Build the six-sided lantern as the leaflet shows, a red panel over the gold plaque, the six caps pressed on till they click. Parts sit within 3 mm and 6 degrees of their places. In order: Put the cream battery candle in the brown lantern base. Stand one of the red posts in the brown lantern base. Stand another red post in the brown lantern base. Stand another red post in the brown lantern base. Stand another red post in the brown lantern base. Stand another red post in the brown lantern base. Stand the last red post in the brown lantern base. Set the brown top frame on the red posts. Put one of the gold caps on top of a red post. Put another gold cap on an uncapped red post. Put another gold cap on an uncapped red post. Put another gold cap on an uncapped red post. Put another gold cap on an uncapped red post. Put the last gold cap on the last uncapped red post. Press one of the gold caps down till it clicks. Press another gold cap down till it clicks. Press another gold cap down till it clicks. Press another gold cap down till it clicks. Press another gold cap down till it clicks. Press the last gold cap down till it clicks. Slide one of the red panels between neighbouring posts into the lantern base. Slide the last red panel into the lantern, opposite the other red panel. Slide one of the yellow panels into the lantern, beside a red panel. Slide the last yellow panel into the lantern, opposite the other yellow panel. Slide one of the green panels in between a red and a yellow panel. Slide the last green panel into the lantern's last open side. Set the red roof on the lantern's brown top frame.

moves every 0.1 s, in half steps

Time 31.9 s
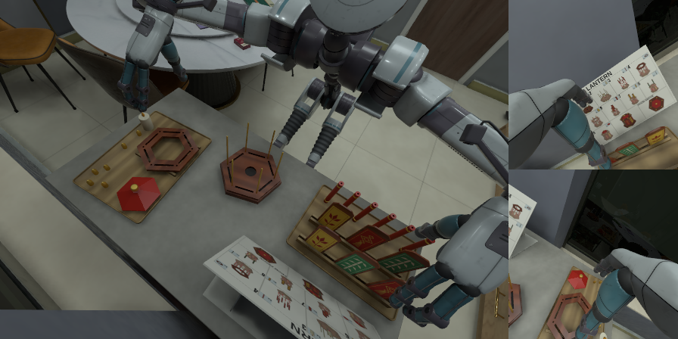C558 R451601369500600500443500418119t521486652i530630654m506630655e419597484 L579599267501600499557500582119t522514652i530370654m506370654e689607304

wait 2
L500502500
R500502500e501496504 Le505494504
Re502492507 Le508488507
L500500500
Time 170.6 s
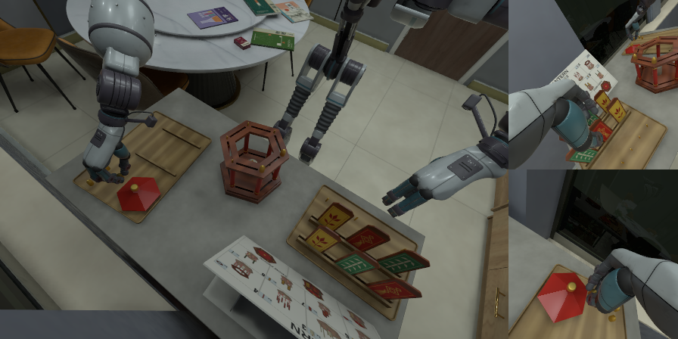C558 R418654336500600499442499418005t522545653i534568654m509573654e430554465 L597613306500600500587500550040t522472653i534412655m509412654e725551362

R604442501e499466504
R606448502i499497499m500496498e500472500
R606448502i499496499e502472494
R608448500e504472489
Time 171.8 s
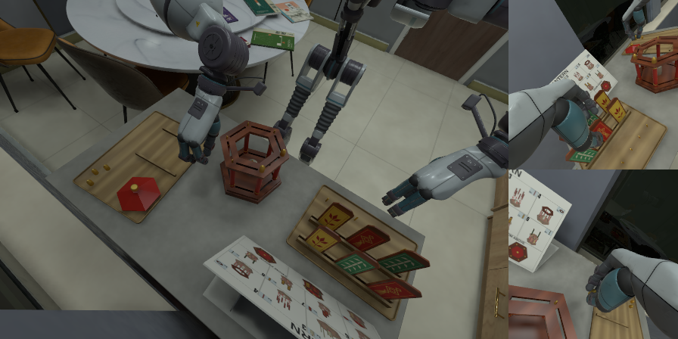C558 R483625338500600499443500418004t521546653i533568655m509572654e435539454 L597613306500600500586500550040t522472653i534412655m509412654e725551362

R595484502e525490447
R576494502
R551506501
R525510501i500498499
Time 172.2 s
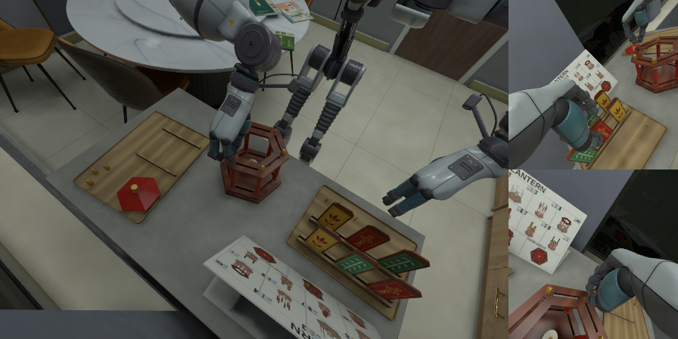C558 R498623339500600499442500418004t521546653i533568655m509572654e439538445 L597613306500600500587500550040t522472653i534412655m509412654e725551362

Rt500504499m500497499
hold
hold
R500500500
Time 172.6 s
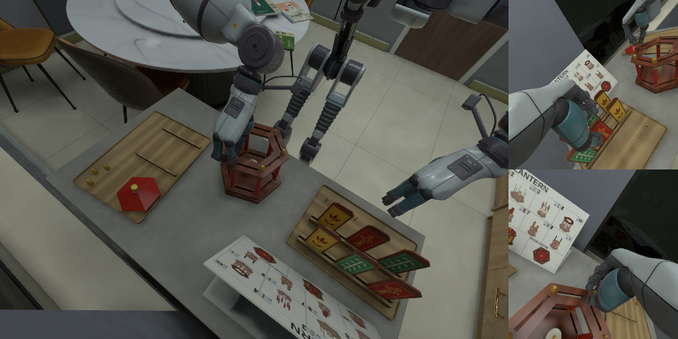C558 R499624339500600500443500418005t521545653i534568654m509572654e439538444 L597613306500600500587500550040t522472653i534412655m509412654e725551362

hold
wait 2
R500502500501500503500
R502502501503500503500
R504502501503500503500
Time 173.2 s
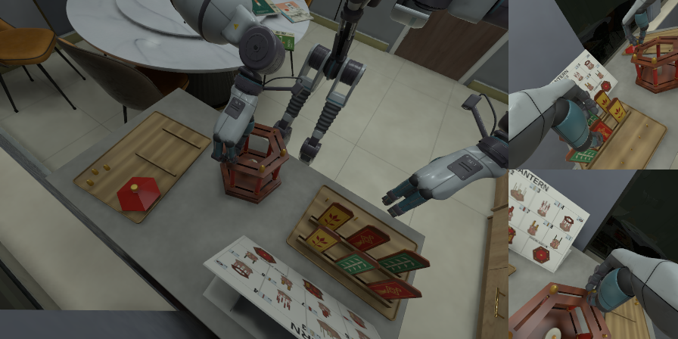C558 R499624339499600500443500418005t521545653i534568654m509572654e440538444 L597613306500600500586500550040t522472653i534412655m509412654e725551362

R504504499503500503500
R502510501
R500516500
R500518500
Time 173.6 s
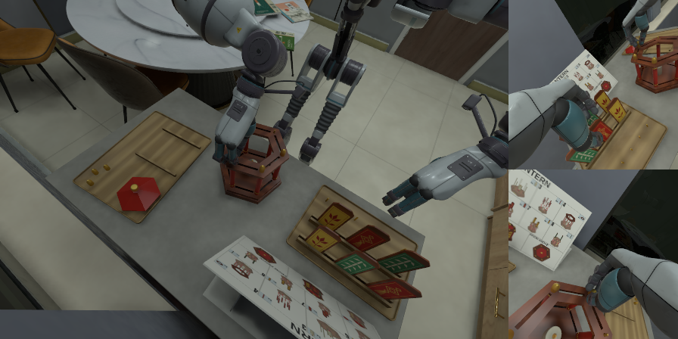C558 R500626339498600502443500418005t521545653i534568654m509572654e440539442 L597613306500600500587500550040t522472653i534412655m509412654e725551362

R500516500
R500510500
hold
hold
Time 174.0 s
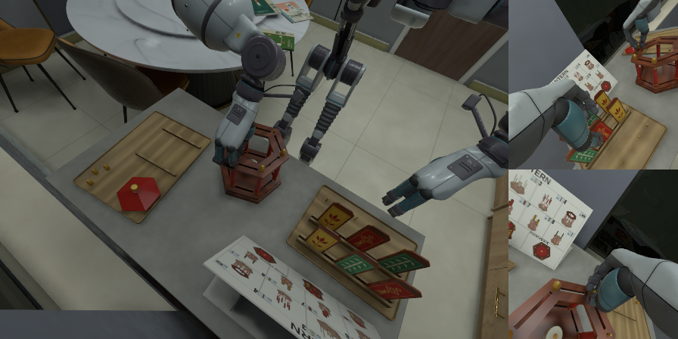C558 R500628339498600502443500418005t521545653i534568654m509572654e440540442 L597613306500600500587500550040t522472653i534412655m509412654e725551362

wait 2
Rt500502499i500499500m500498499
Rt500501500i500501500m500499500
Rt500499500m500501500
Ri500501500
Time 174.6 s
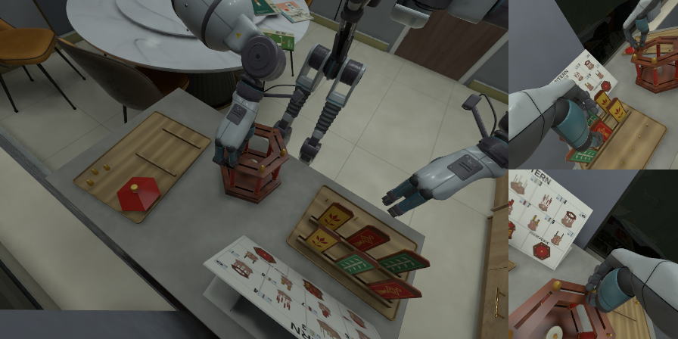C558 R500628339498600502443500418006t521544653i534569655m509573655e440540442 L597613306500600500587500550040t522472653i534412655m509412654e725551362

Rt500499500i500501500m500502500
R500498500t500498500i500502500m500502500
R500488500t500495500i500506500m500506500e503486499
R500478500t500492500i500512500m500509500
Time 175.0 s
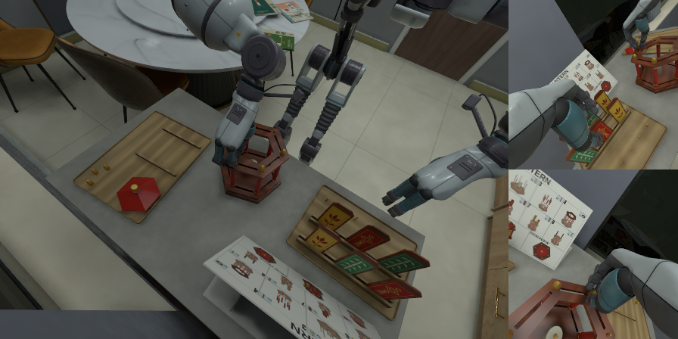C558 R500628339498600502442500418011t521542653i534571654m509576654e440540442 L597613306500600500586500550040t522472653i534412655m509412654e725551362

R496466501t500491500i500512500m500509500
R484462503t500494500i500508500m500504500
R457474506500496500500
R430498511502490501500m500499500e473494556
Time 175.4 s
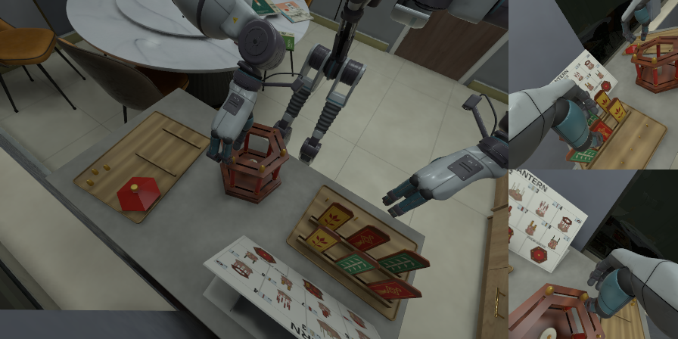C558 R498621339498600502443500418028t521534653i534582654m509584654e439536446 L597613306500600500587500550040t522472653i534412655m509412654e725550362

R404520514501480498500m500499500e466504577
R390526516501472498500e465512587
R383534518499468497500e464520593
R384538516499464497500e470520589
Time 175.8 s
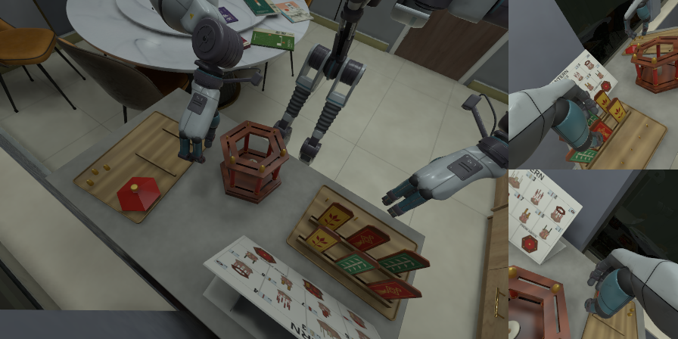C558 R476626342497600502458501409028t521534653i534582654m509582654e432538461 L597613306500600500587500550040t522472653i534412655m509412654e725550362

R386540515499460497500e476518579
R390540516499458497500e482514568
R395544515499458497500e486516550
R397540514499460497500e492510535
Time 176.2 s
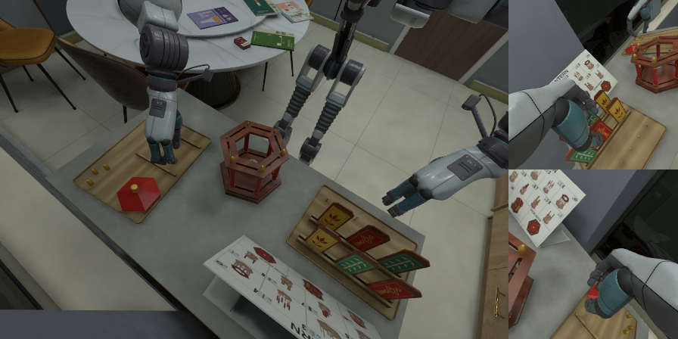C558 R454634345498600501485501401028t521534653i534582654m509582654e428541475 L597613306500600500586500550040t522472653i534412655m509412654e725550362

R404540512499462497500e496506518
R413534511499466497500e497512514
R418534511499466497500e495548515
R416538510498466499500e494588521
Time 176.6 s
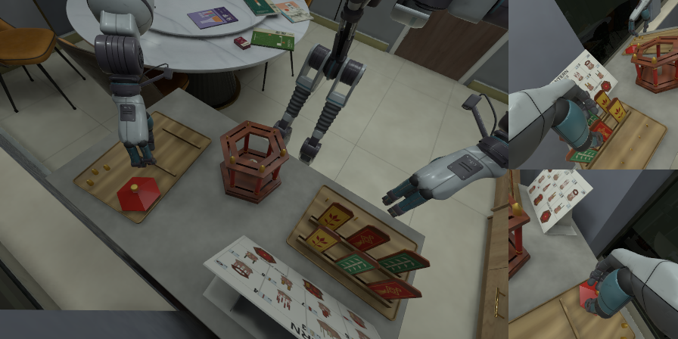C558 R436641347499600501510501400028t521534653i534582654m509582654e427545478 L597613306500600500586500550040t522472653i534412655m509412654e725551362

R411542513500464500500e498598512
R402544514501464498500e506586496
R395548514501464498500e511576476
R392550512498466499500e515568459
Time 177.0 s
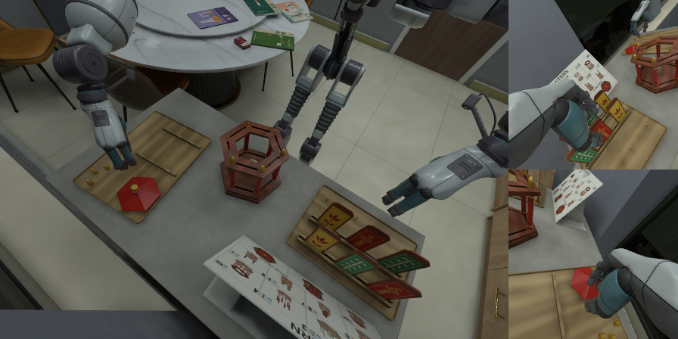C558 R420649349500600500531500405028t521534653i534582654m509582654e428562478 L597613306500600500586500550040t522472653i534412655m509412654e725551362

R396556512500470500500e520562444
R405550511499478502500e522550438
R422544510501484503500e523540440
R446532508501492503500e518526455
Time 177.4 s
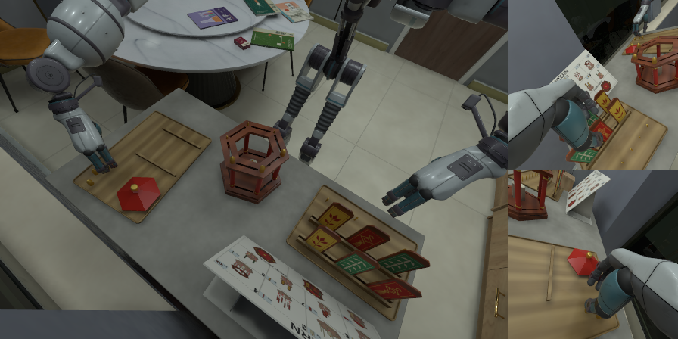C558 R398660352501600499549499413028t521534653i534582654m509582654e432573467 L597613306500600500586500550040t522472653i534412655m509412654e725551362

R469524504e513516471
R487510500
R496502501
hold
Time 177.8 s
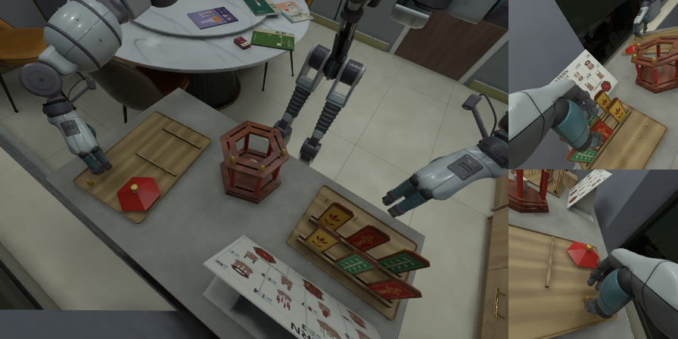C558 R394663352500600500550500413028t521534653i534582654m509582654e434576463 L597613306500600500587500550040t522472653i534412655m509412654e725551362

hold
hold
R498508499t500503500i500498500m500498500
R498516499t500505500i500495500m500495500
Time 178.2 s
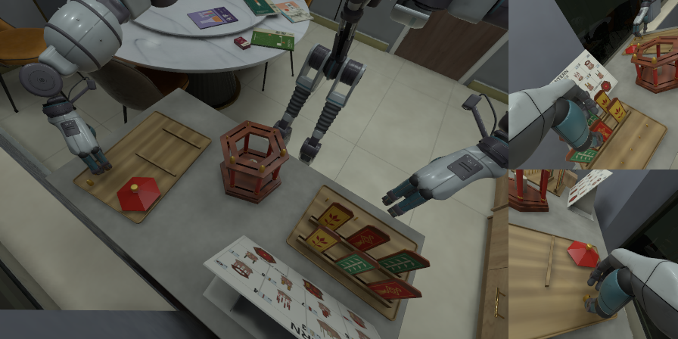C558 R393664352500600500550500413026t521535653i534582655m509581654e434576462 L597613306500600500586500550040t522472653i534412655m509412654e725551362

R498528499t500505500
R498530499t500505500i500495500m500495500
R498528499t500505500i500495500m500495500
R498522499t500505500i500495500m500495500
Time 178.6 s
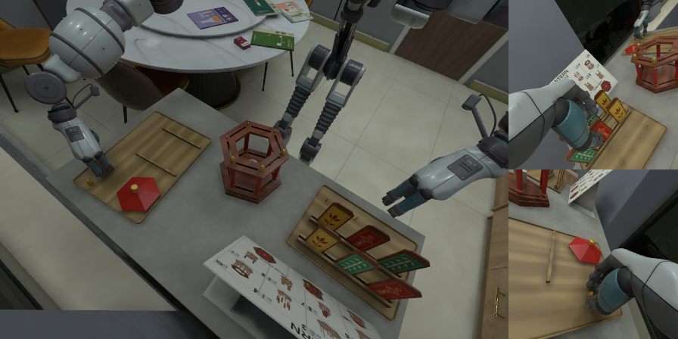C558 R393669352500600500550500413014t521541653i534575655m509575654e436579460 L597613306500600500586500550040t522472653i534412655m509412654e725551362

R500512500t500505500i500495500m500495500
R500504500t500505500i500495500m500495500
Rt500505500i500495500m500495500
R500500500t500499500i500494500m500500499
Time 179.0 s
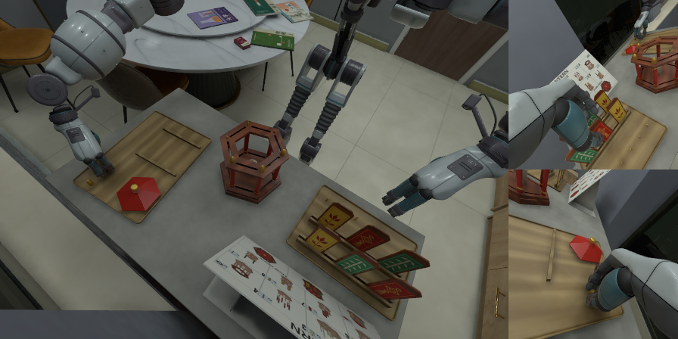C558 R393670352500600500550500413006t521544654i534570655m509571655e436580459 L597613306500600500587500550040t522472653i534412655m509412654e725551362

Rt500503499i499499500m500498499
Rt501508497i499499499m500497498
hold
R500494500t501506498
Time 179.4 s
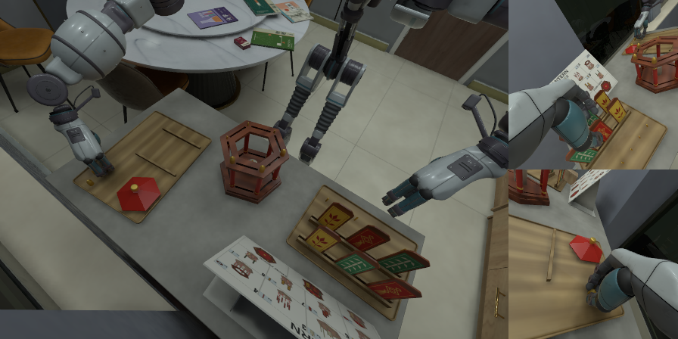C558 R393671352500600500550500413005t522546653i534570655m509571655e436580460 L597613306500600500587500550040t522472653i534412655m509412654e725551362

R500484500t500505499i499498499
R510466501500502500500i499497499
R528450504500504500500e477460547
R552438508500508500500e468448571
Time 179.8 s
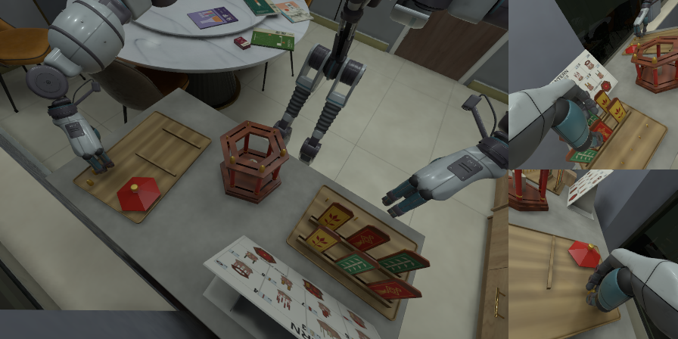C558 R396663352499600500548501412005t522545653i534570655m509571655e434576464 L597613306500600500587500550040t522472653i534412655m509412654e725551362

R578434509498512499500e468442584
R595438513499518497500t500506498
R602438511499522497500t500507498
R604442512501526498500m499496499
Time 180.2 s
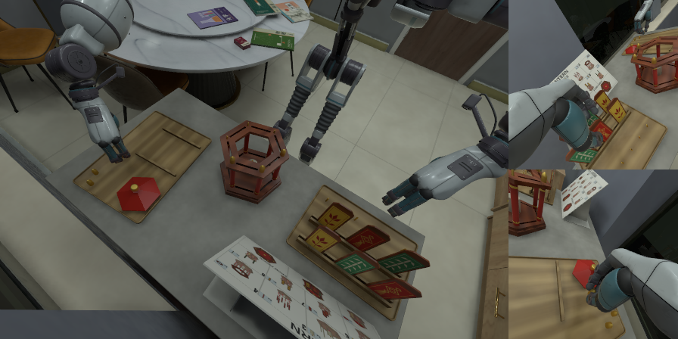C558 R412652354499600500538500408005t522545653i534570655m509571655e428564481 L597613306500600500587500550040t522472653i534412655m509412654e725551362

R607446511501528498500e487434553
R607448511498530499500e491430542
R609450511498530499500
R609452511499532497500
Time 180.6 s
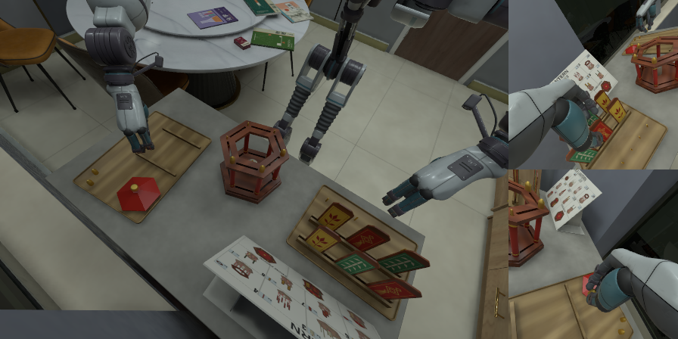C558 R436640357499600499517500401005t521546653i534570655m508571655e426551490 L597613306500600500587500550040t522472653i534412655m509412654e725550362

R607456511501532498500
R605458510501534498500
R607458509501534498500
R609460509501534498500e501486485
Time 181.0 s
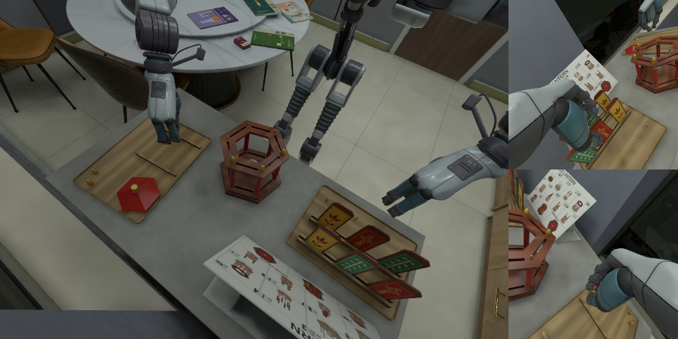C558 R458631359500600500494500400005t521546653i534570655m508571655e426545492 L597613306500600500587500550040t522472653i534412655m509412654e725550362

R611460510500534500500e504488472
R613462511500534500500e504490459
R616464509500534500500e508492443
R615472511502532501500e508494431
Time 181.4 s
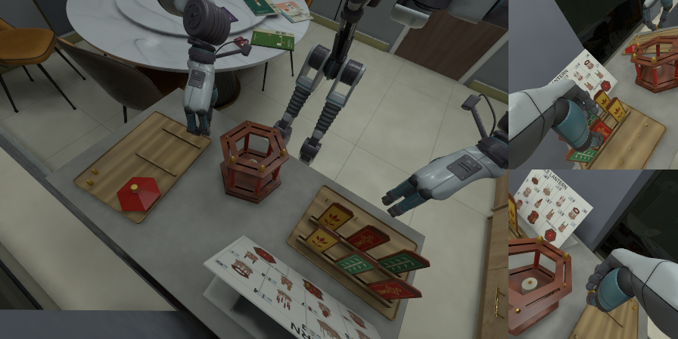C558 R478625362500600500473500404005t521546653i534570655m508571655e426543485 L597614306500600500586500550040t522472653i534412655m509412654e725551362

R616468508500530500500e515490416
R617478510502530501500e517490404
R617480510502528501500e529490389
R619488511502524501500e535492383
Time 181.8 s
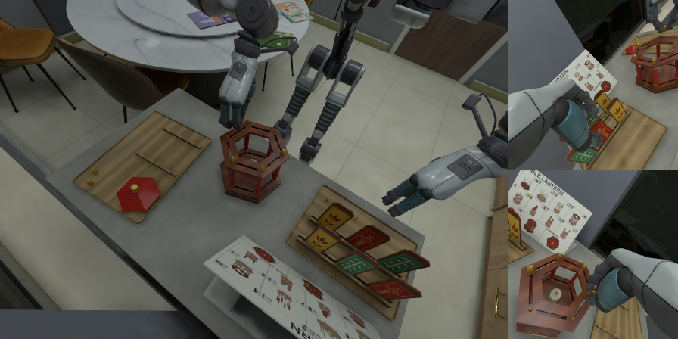C558 R503619364500600499452499412005t521546653i534570655m508571655e430541467 L597613306500600500586500550040t522472653i534412655m509412654e725551362

R619496511502520501500e544498378
R613508511502516501500e549506380
R598520510502512501500
R576526508
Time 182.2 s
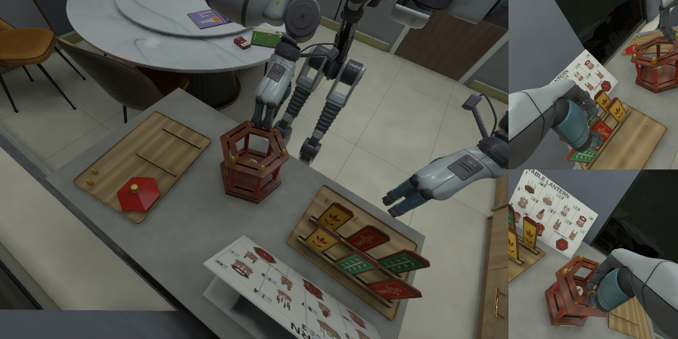C558 R525621367500600499443499418005t521546653i534570655m508571655e439542445 L597613306500600500586500550040t522472653i534412655m509412654e725551362

R547526504
R523520502
Rt499504498m500497498
hold
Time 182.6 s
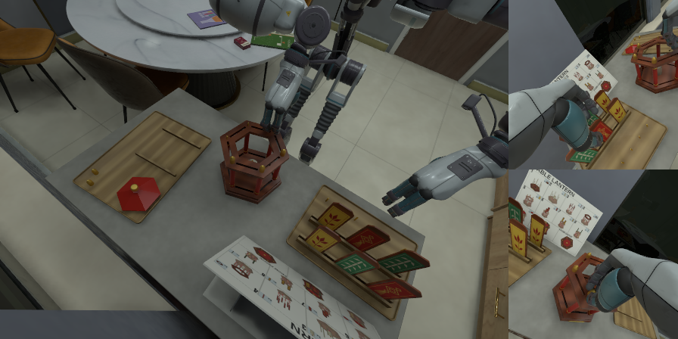C558 R529624367500600500443500418005t521545653i534570655m508571655e442546438 L597613306500600500587500550040t522472653i534412655m509412654e725551362

Rt499504499
Rt500505499i500498499m500498499
hold
hold
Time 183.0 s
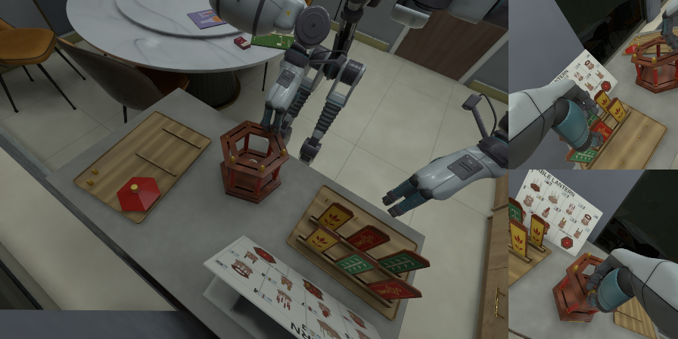C558 R529624367500600500443500418005t521545653i534570654m509571654e442546438 L597613306500600500586500550040t522472653i534412655m509412654e725551362

R500500500500502500500
Rm500497499
hold
Rt500506499
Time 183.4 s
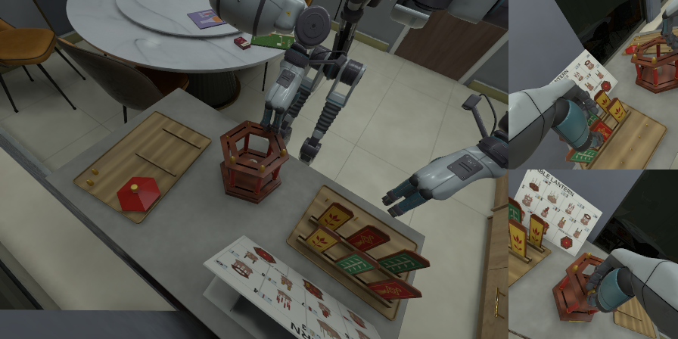C558 R529624367500600500442500418005t521545653i534570654m509571655e442546438 L597613306500600500586500550040t522472653i534412655m509412654e725551362

hold
R501502503t500506498
R503502503501500503500
R504502506i499497499m500496498
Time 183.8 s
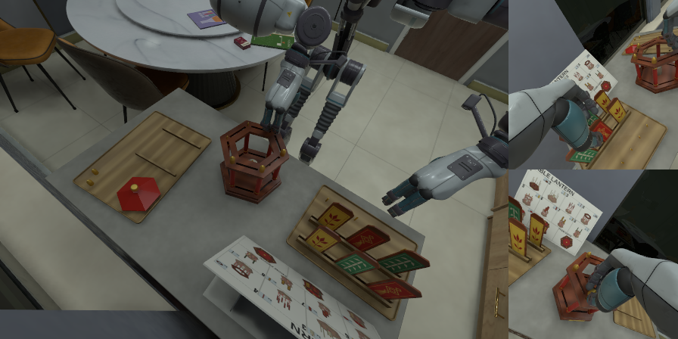C558 R530624368499600500442500418005t521546653i534570654m509571655e442546438 L597613306500600500586500550040t522472653i534412655m509412654e725551362

R505502504501500504500
R504504506
R505504504
R501508503499500502500t501507498e504498495
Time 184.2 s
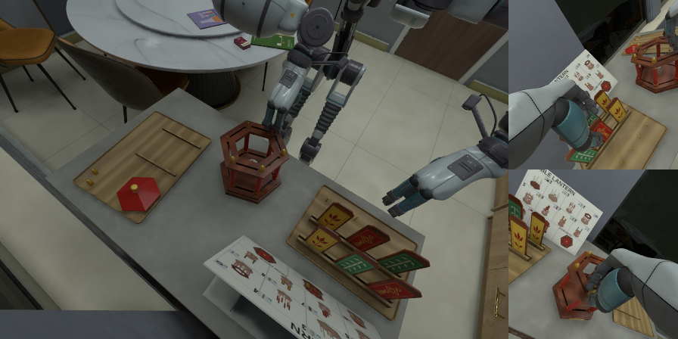C558 R530625368498600500442499418005t521545653i534570654m509571654e443546436 L597613306500600500587500550040t522472653i534412655m509412654e725551362

R500514500e505500493
R500518500
R500518500
R500510500
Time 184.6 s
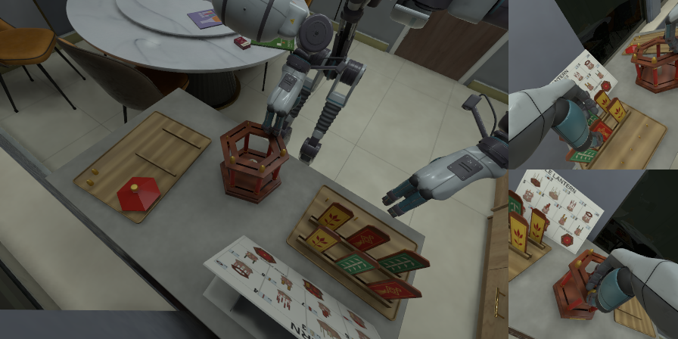C558 R530628368497600500442498418005t521545653i534570654m509571654e444547435 L597613306500600500586500550040t522472653i534412655m509412654e725551362

hold
hold
hold
hold
Rt500504499i500498499m500498499
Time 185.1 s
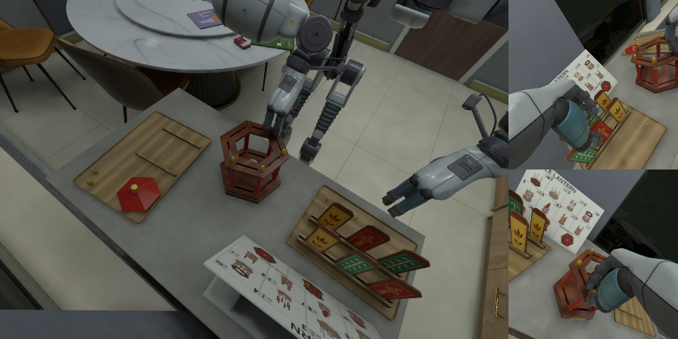C558 R530628369497600500442498418005t521546653i534570654m509571654e444548435 L597613306500600500586500550040t522472653i534412655m509412654e725551362

R500498500t500501500i500499500m500499500
Rt500499500i500501500m500501500
hold
Rt500499500i500502500m500501500
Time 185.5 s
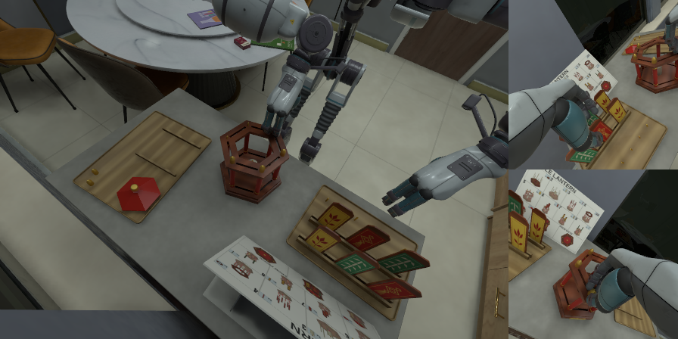C558 R530628369497600500442498418007t521544653i534571654m509572654e444548435 L597613306500600500586500550040t522472653i534412655m509412654e725551362

R500498500t500499500i500502500m500501500
R500490500t500495500i500505500m500505500
R498478499t500492500i500509500m500510500
R494464500t501491500i500509500
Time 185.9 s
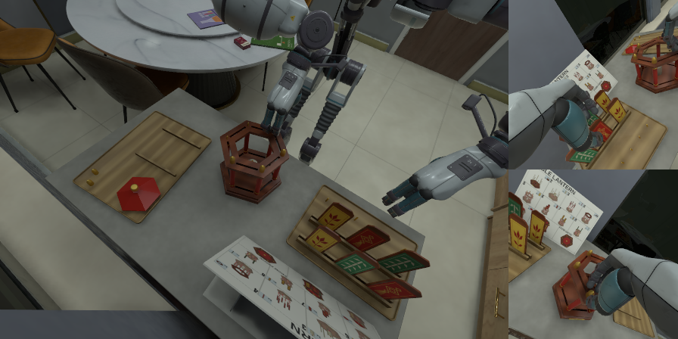C558 R530625368497600500442498418020t521538653i534578654m509579654e444547435 L597613306500600500587500550040t522472653i534412655m509412654e725551362

R484454498e491468520
R455462495500502500500e479468541
R427476489500504500500t500499500e467478563
R400496488501508498500e458494581
